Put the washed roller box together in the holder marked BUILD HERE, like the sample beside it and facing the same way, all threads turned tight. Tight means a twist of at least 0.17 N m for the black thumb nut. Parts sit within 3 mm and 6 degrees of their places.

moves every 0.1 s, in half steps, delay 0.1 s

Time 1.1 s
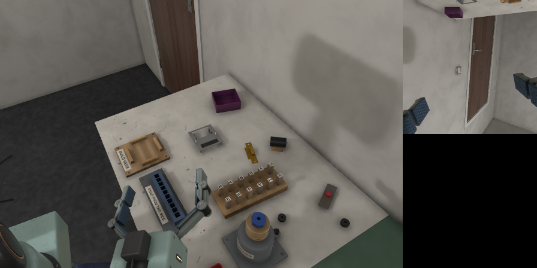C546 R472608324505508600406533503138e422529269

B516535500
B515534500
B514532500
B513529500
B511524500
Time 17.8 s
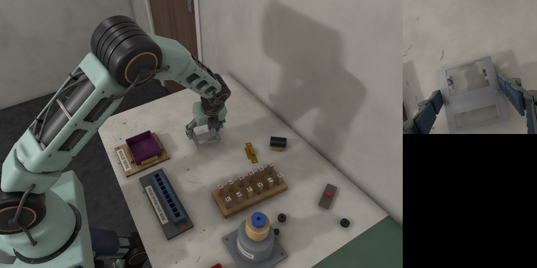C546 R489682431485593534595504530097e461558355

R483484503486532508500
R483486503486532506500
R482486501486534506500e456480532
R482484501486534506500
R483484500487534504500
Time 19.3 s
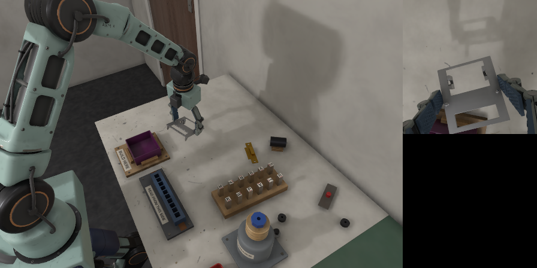C546 R474673432497599511575510435097e432547374

R479494501490536499500
R476494501490536499500
R477496503490536499500
R479496501492534497500
R479496501492534497500
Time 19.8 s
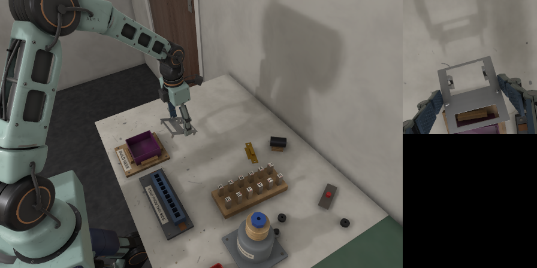C546 R468671433501600502549502413097e423546379

R479494501490534496500
R479494501492536494500e459506521
R477496503492536494500
R476496501492536494500
R479496501493534493500
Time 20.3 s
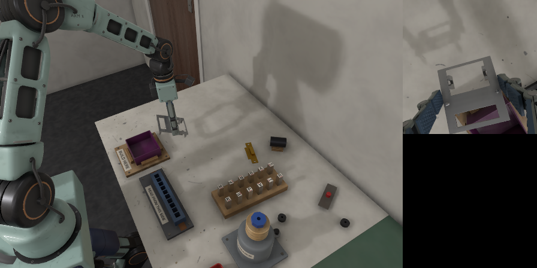C546 R462670434505600494518493402097e413548384

R477496500493534493500
R477496500493536493500
R477496503494536491500
R477494503494534491500
R479494501494534491500
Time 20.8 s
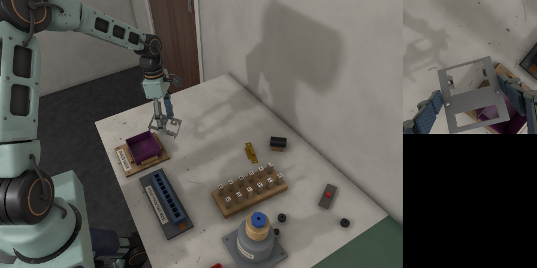C546 R456669434509599486484488402097e404550387

R479496501494536489500
R477496503494534489500
R477496503494534489500
R479496501494534489500
R479496501496534487500
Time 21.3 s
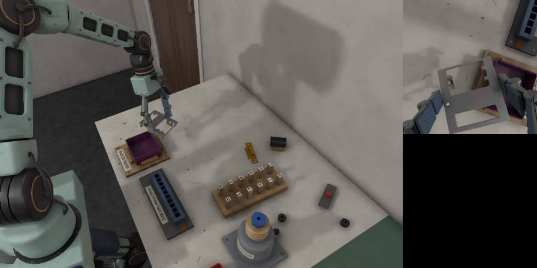C546 R450668435513597478451487414097e396553391

R479494501496534487500
R476494501496534487500
R479496501496534487500
R479496501497532486500
R479496501497532486500
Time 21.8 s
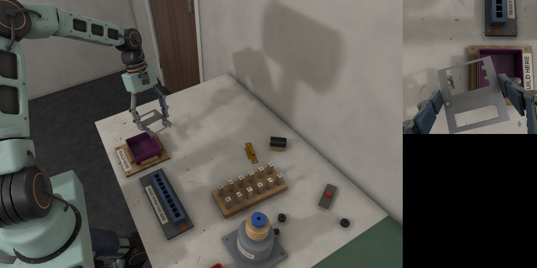C546 R444667435516594470425492435097e387557394

R479494501499532484500e465522510
R483494503499526487500
R487496501497518492500
R494498500499510496500
hold
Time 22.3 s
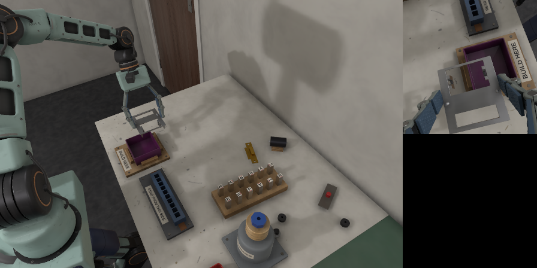C546 R440666435519592465412500453097e380562396

hold
hold
R492502475499500499500
R483504446
R478504429500498497500
R478504432
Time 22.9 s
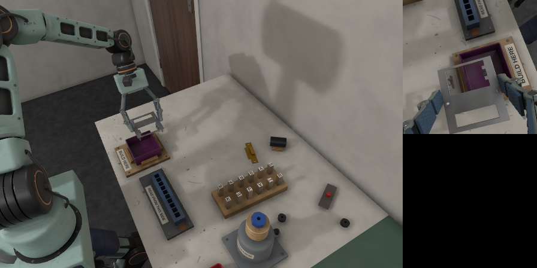C546 R438667430520591464411501455097e377560393

R483508452499498499500
R492512475
R497514492
R499514496
R499514499
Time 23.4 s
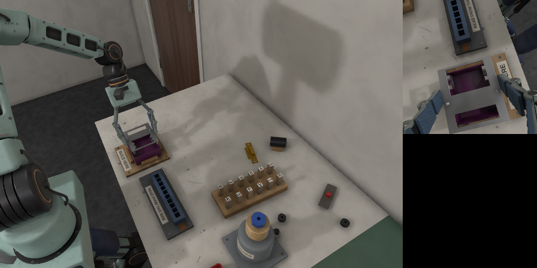C546 R434669419521591465412503453097e373555388

R500516500
R500518500
R500520500
R500524500
R501526499
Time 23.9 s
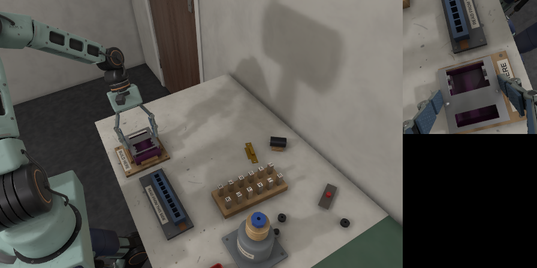C546 R434674419521591464412502453097e373557390

R501516499
hold
hold
R500504497499500499514
hold
